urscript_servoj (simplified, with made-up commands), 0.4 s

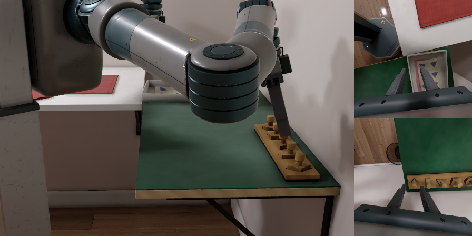R joints 121 105 -111 141 -106 100 -95, 341 -543 126, 20 -23 -95, 76 65 0, 48. L joints 98 37 -92 126 -83 89 -134, 472 136 147, 0 0 -100, 67 74 0, 48. Torso joints 624. Base. Camera -432 -1085 466, 60 72 -33, 77 -64 1
right: servoj([2.1037, 1.8286, -1.9405, 2.4696, -1.8509, 1.7402, -1.6612])
right: rq_move(159)
left: servoj([1.7189, 0.6470, -1.6057, 2.1939, -1.4460, 1.5492, -2.3335])
left: rq_move(160)
set_torso([0.624])
set_base([0.000, 0.000, 0.0000])

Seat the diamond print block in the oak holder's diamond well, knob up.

right: servoj([2.1061, 1.8423, -1.9009, 2.5150, -1.8061, 1.7799, -1.6353])
set_base([0.000, 0.000, 0.0002])
